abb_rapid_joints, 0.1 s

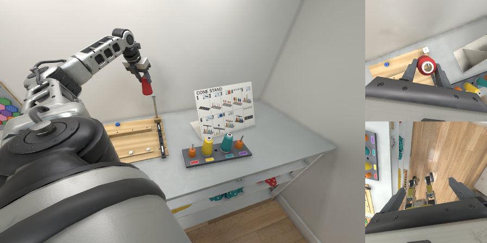R joints 125 42 -98 108 -60 97 -114, 374 -151 392, 0 0 -100, 0 -100 0, 110. L joints 89 95 -70 74 81 -84 9, 364 686 326, 35 22 -91, 52 -86 0, 43. Torso joints 447. Base. Head 49 38. Camera 96 66 553, 51 60 -62, 76 -65 0
T_ROB_R: MoveAbsJ [125.2,41.6,-97.7,107.8,-60.1,97.2,-113.7], vmax, fine, tool0;
T_ROB_R: g_MoveTo 110.0;
T_ROB_L: MoveAbsJ [88.8,94.9,-69.8,74.0,80.6,-84.2,9.0], vmax, fine, tool0;
T_ROB_L: g_MoveTo 43.3;
Set_torso [446.9];
Set_base [0.0,0.0,0.0];
Set_head [49.4,38.0];

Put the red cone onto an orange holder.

T_ROB_L: MoveAbsJ [93.9,97.3,-76.3,86.5,79.3,-85.3,21.7], vmax, fine, tool0;
T_ROB_L: g_MoveTo 37.3;
